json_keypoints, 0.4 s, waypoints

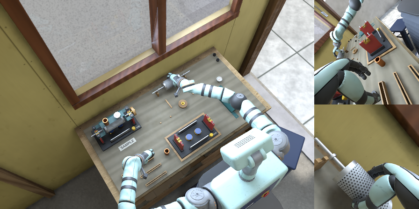R 764 -107 77, 30 0 -95, 95 1 30, 52, tips 13 7 105, 20 72 106, 5 72 105. L 415 291 132, 0 -1 -100, -36 93 -1, 43, tips 13 -11 104, 21 -67 105, 5 -67 105. Base. Camera 45 435 1609, 37 -22 -90, -55 -83 -3
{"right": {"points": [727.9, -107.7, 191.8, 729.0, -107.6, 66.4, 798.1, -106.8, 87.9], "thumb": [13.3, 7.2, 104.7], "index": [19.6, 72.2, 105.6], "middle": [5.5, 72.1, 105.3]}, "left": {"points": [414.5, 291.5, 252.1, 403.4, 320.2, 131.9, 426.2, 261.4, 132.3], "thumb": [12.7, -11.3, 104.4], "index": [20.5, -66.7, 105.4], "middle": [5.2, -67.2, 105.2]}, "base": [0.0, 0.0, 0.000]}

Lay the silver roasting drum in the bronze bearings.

{"right": {"points": [684.9, -110.8, 269.0, 692.4, -110.0, 145.8, 747.4, -104.9, 162.7], "thumb": [13.9, 21.0, 103.7], "index": [19.4, 66.4, 105.5], "middle": [5.4, 64.6, 104.3]}, "left": {"points": [413.9, 291.6, 252.1, 402.8, 320.5, 132.0, 425.8, 261.5, 132.3], "thumb": [12.8, -10.8, 104.4], "index": [20.5, -66.9, 105.4], "middle": [5.1, -66.7, 105.1]}, "base": [-0.1, -0.2, 0.000]}
